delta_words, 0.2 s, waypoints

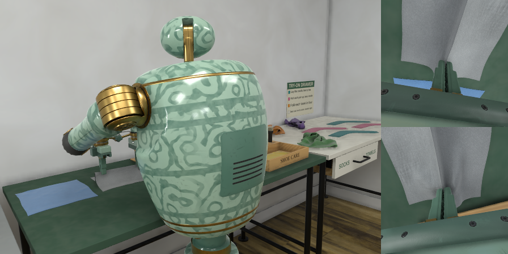R -255 415 1370, -2 100 -1, -58 0 81, 2. L -396 416 1279, 0 100 0, 59 0 -81, 2. Base. Camera 466, -1 18 98, 100 3 0

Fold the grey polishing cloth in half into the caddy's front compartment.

R tipaway 0 close 2 L tipaway 0 close 2 B500501500
